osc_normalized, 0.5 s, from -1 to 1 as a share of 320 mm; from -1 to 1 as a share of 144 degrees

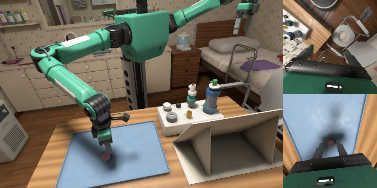R 498 -579 75, -1 0 -100, 92 -38 0, 45. L 597 211 414, 0 0 -100, 0 100 0, 110. Base. Camera 927 -697 579, -69 49 -53, 62 78 -8

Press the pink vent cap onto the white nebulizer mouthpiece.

[-0.020, -0.065, -0.076, 0.000, 0.000, 0.000, 0.18, 0.000, 0.000, 0.000, 0.000, 0.000, 0.000, -1.00, 0.000, 0.000, 0.000]
